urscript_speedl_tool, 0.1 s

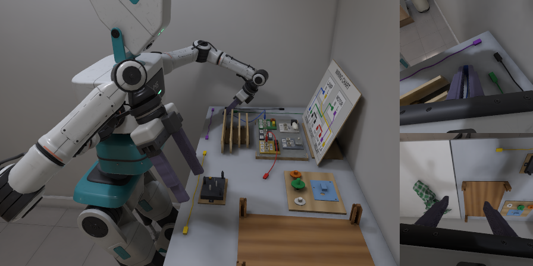R -42 423 567, 41 90 -13, 31 0 95, 89. L 103 670 1471, -57 76 31, 47 0 88, 12. Base. Camera 699, -2 47 88, 100 5 0

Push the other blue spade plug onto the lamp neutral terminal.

speedl(in_tool([0.000, 0.000, 0.000, 0.00, 0.00, 0.00]), a=5) # right
rq_move(78) # right
speedl(in_tool([0.060, -0.035, -0.175, 0.08, -0.58, -0.09]), a=5) # left
rq_move(255) # left
set_base([0.000, 0.000, 0.00])
